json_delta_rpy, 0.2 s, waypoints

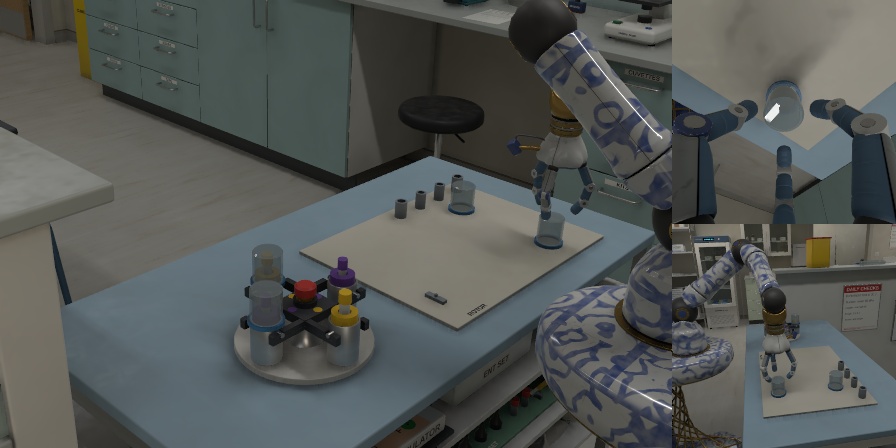R 406 -258 88, 0 0 -100, 16 -99 0, 62, tips 0 -39 146, 34 19 147, -34 20 147. Base. Camera -310 1124 764, 61 -66 -44, -72 -69 3

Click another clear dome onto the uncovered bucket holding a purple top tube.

{"arm": {"position": {"x": 0.1, "y": 0.0, "z": -16.2}, "rotation": {"roll": 0.0, "pitch": 0.0, "yaw": -0.5}, "grip": 0.44, "thumb": {"thumb_x": 0.0, "thumb_y": -0.5, "thumb_z": 0.7}, "index": {"index_x": 0.0, "index_y": -0.1, "index_z": 0.1}, "middle": {"middle_x": -0.2, "middle_y": 0.2, "middle_z": 0.0}}, "base": {"forward": 0.0, "left": -0.1, "turn_left": 0.0}}
